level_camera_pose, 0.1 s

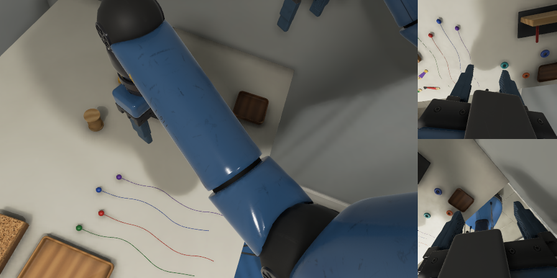R 255 414 552, 0 100 0, 81 0 58, 94. L -42 468 280, 10 100 -2, 65 -5 76, 50. Camera 633, 10 87 48, 99 -12 0
R564604388500600500581500558094 L489617320510600498565495576050

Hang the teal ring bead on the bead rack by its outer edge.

L500624323514599497556495583050
